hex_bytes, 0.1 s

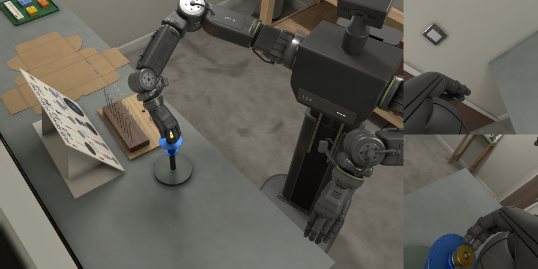R -97 957 817, 0 100 0, 69 0 -73, 29, tips 13 18 104, 20 60 105, 5 60 106, -8 34 55, -18 33 50. L 272 808 438, 0 100 0, 60 0 80, 81, tips 13 10 103, 18 -89 104, 3 -90 105, -11 -90 102, -24 -88 86. Base. Camera 1155, 0 76 65, 100 0 0

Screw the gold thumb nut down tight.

7FF7FA80780F7FD9A9B9A800800800800800800800800800800800800800800800800800800800800800000800800800800800800800800800800800800800800800800800800
